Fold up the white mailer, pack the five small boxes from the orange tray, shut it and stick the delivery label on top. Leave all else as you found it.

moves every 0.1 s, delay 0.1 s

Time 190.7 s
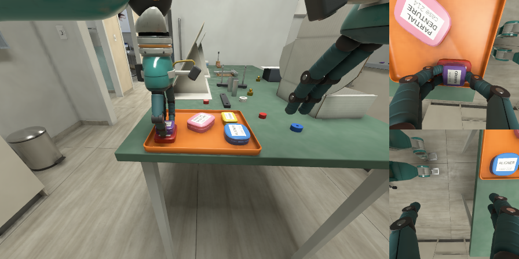C532 R541521285500600500501500600126t500425645i512574647m488574647e614477267 L483541322500600500500500400037t500527645i512473647m488473647e418485284 E500532

Lt500492498i500507499m500507499
Lt500497500i500502500m500502500
Lt500501500i500499500m500499500
Lt500502500i500498500m500498500
Lt500503500i500496500m500496500
Lt500504500i500495500m500495500
Lt500512500i500486500m500486500
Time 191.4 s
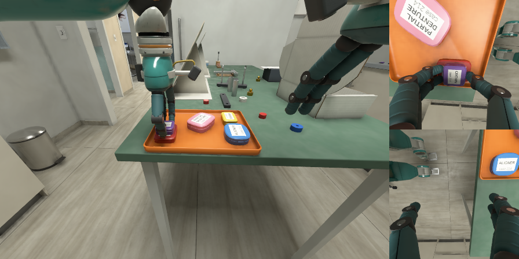C532 R541521285500600500501500600126t500425645i512574647m488574647e614477267 L483541322500600500500500400041t500530646i512472647m488472647e418485284 E500532

Lt500517500i500478499m500478499
Li500477499m500477499
Li500481498m500481498
Li500496500m500496500
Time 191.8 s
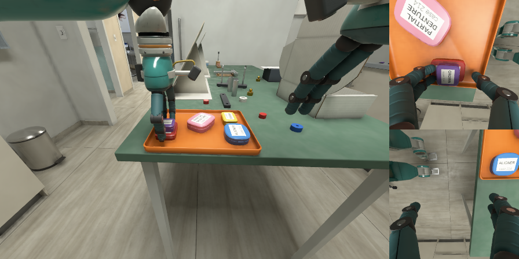C532 R541521285500600500501500600126t500425645i512574647m488574647e614477267 L482541322500600500500500400074t500545646i512453646m488453646e418486284 E500532

Li500504501m500504501
Li500507501m500507501
hold
Li500503500m500503500
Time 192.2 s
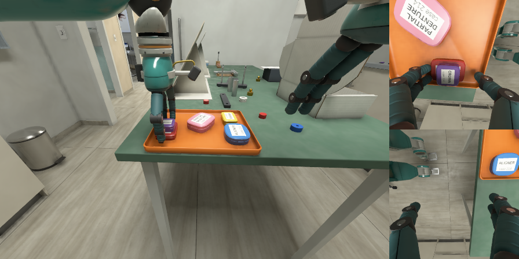C532 R541521285500600500501500600126t500425645i512574647m488574647e614477267 L482541322500600500500500400080t500548646i512450646m488450647e418486284 E500532

hold
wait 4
L500506499
L500512499501501500500
L500510499
